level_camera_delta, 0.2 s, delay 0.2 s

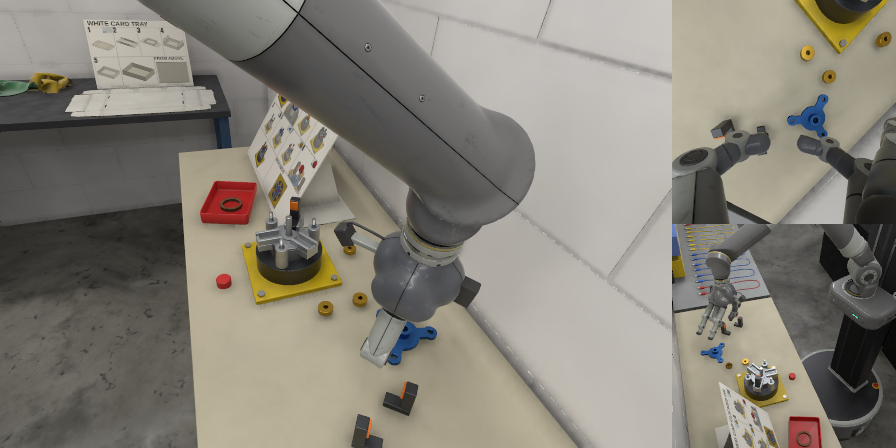R 104 405 316, -4 98 17, 50 -13 85, 32, tips 0 -29 158, 30 125 157, 0 26 160, -30 124 157. Camera 523, 4 60 80, 100 -7 0

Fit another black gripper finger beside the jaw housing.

R527533451487485493501t500500500i500500500m500500500
